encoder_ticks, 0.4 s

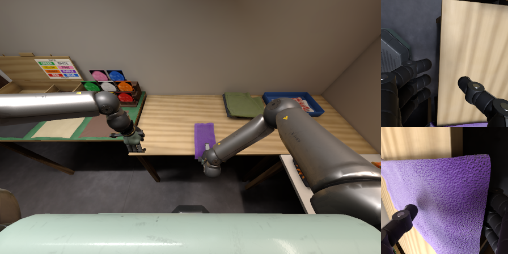R joints 80 12 -140 106 -38 -69 -3, 499 -98 756, 72 0 -69, -69 0 -72, 74, tips 0 -47 145, 23 45 147, 0 45 147, -23 45 147. L joints 99 54 -116 120 -68 -12 -27, 469 264 903, 14 0 -99, 99 -1 14, 36, tips 0 28 145, 23 -26 147, 0 -26 146, -23 -26 147. Torso joints 769. Base. Head 0 52. Camera 130 1 1488, 61 0 -79, 0 -100 0
2954,2181,455,3252,1612,1266,2009,74,0,-47,145,23,45,147,0,45,147,-23,45,147,3171,2658,733,3409,1279,1913,1738,36,0,28,145,23,-26,147,0,-26,146,-23,-26,147,769,0,0,2048,2049,2640

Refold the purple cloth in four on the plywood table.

2958,2184,456,3256,1610,1267,2009,75,0,-46,145,23,45,147,0,45,147,-23,46,147,3171,2658,733,3409,1279,1913,1738,36,0,28,145,23,-26,147,0,-27,146,-23,-26,147,769,0,0,2048,2048,2640
